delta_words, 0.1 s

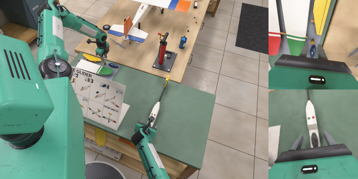R 89 1025 481, 27 71 65, 92 1 -40, 75. L -219 995 998, 0 100 0, 39 0 92, 33. Base. Camera 1065, 0 81 58, 100 0 0

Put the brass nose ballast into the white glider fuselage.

R right 2 down 4 away 5 tipaway 0 close 13 L left 1 down 7 near 1 tipaway 0
